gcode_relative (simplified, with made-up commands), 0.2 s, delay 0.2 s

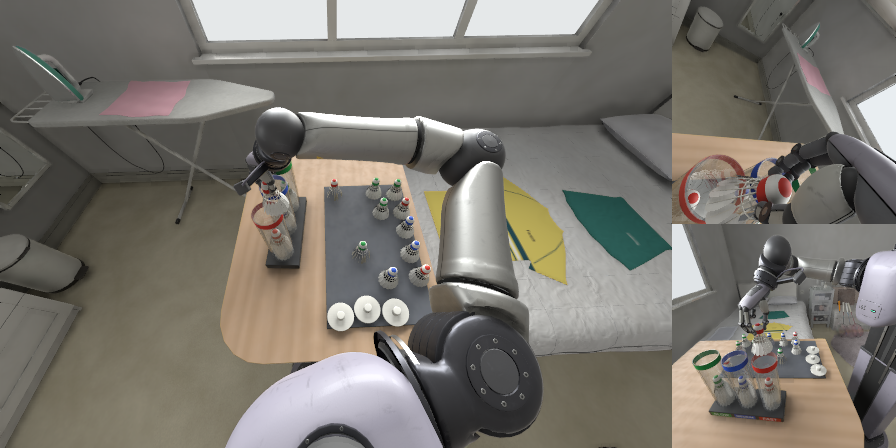R 494 -2 354, -1 0 -100, 92 38 -1, 22, tips 12 21 105, 20 55 106, 5 55 105, -9 34 54. Base. Head -21 57. Camera 116 -26 735, 50 -19 -84, -36 -93 0

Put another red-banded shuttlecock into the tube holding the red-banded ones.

G91 G1 X-0.4 Y0.3 Z-3.7 A0.0 B0.0 C0.0 S6.6
